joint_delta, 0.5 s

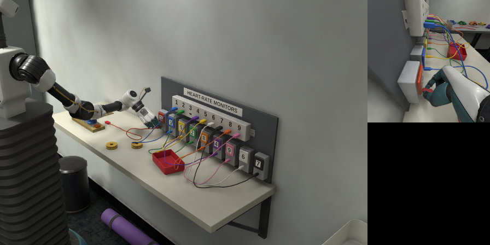R joints 35 7 49 -43 -79 137, 569 -447 917, 48 -29 -83, -53 -85 -1, 0, tips 15 37 124, 16 57 126, 6 45 62, -10 43 56, -22 42 51. Torso joints 444. Base. Camera -1085 -1590 1829, 79 47 -41, 51 -86 1

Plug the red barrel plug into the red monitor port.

R513500476498513525500t507529486i507468483m500500500r500500500l500500500 B500500500
